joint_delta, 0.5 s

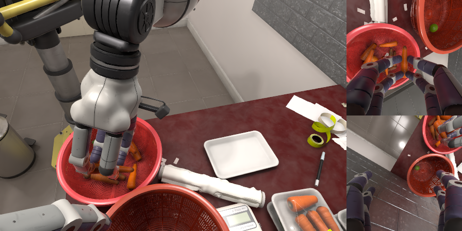R joints 117 43 -108 71 -72 97 124, 814 -499 1048, 0 0 -100, 13 99 0, 202, tips 30 -117 235, 29 116 235, -29 116 235, -29 -116 235. L joints 92 -3 -85 75 -84 75 11, 657 -276 897, -2 -36 -93, 41 -85 32, 12, tips 29 19 234, 29 -19 233, -29 -13 235, -29 16 235. Torso joints 533. Camera 913 -389 1353, -34 55 -76, 83 56 3

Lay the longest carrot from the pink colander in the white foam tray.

L510498508494510512498488t500482492i500526488m500529485r500470485
